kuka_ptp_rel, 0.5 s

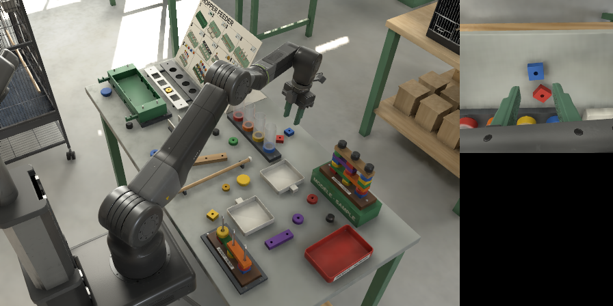R joints -23 74 23 3 93 17, 739 234 77, -17 -2 -98, 10 -99 0, 43. Torso joints 464. Base. Camera -89 -707 1143, 37 60 -71, 86 -51 1

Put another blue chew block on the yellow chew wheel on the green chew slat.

PTP_REL {A1 0.01, A2 1.09, A3 0.29, A4 0.07, A5 -1.24, A6 0.49}
